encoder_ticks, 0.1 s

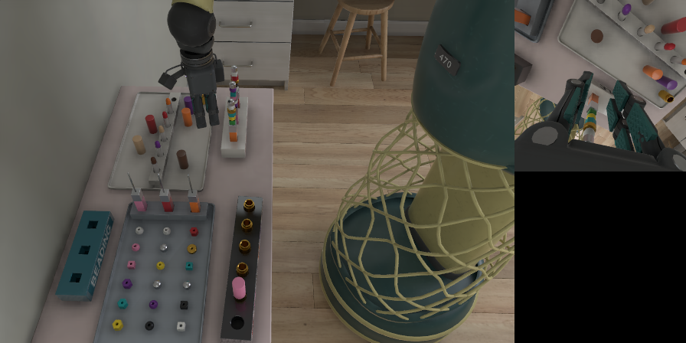R joints 137 20 12 124 -59 -26 56, 600 -230 140, -1 0 -100, -9 -100 0, 34. Torso joints 672. Camera 716 446 796, -20 -57 -79, -94 34 0
3603,2273,2182,3454,1381,1747,2687,34,672

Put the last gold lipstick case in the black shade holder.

3622,2323,2136,3459,1358,1737,2616,34,672
